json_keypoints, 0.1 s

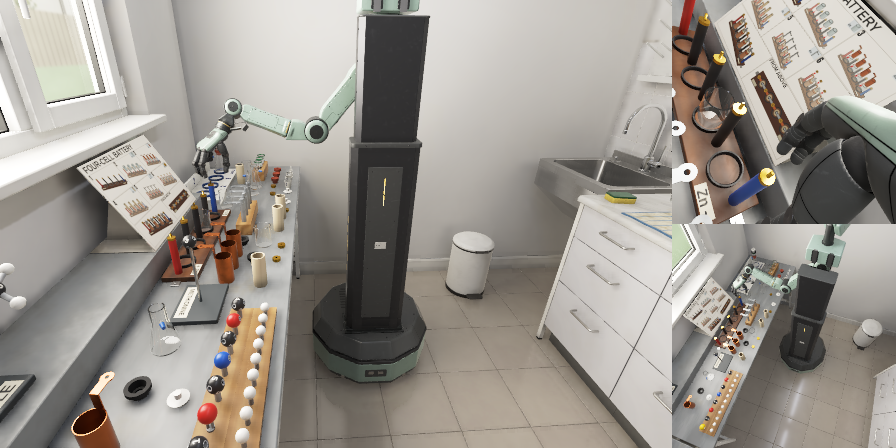R -25 668 191, 0 1 -100, -65 76 1, 76, tips 20 9 149, 31 103 150, 8 104 150, -13 48 80. Base. Camera -1435 254 627, 90 -5 -44, -5 -100 1
{"arm": {"points": [-25.4, 667.5, 310.7, 5.9, 632.1, 190.4, -56.6, 704.8, 191.0], "thumb": [19.5, 8.6, 148.7], "index": [31.1, 103.4, 150.1], "middle": [8.1, 103.6, 149.9], "ring": [-13.4, 48.2, 79.7]}, "base": [0.0, 0.0, 0.000]}

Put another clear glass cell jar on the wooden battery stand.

{"arm": {"points": [17.2, 665.3, 292.5, 49.1, 629.3, 172.5, -13.6, 702.2, 172.5], "thumb": [19.6, 8.5, 148.7], "index": [31.1, 103.6, 150.1], "middle": [8.1, 104.1, 149.9], "ring": [-13.4, 48.9, 79.8]}, "base": [0.1, 0.0, 0.000]}
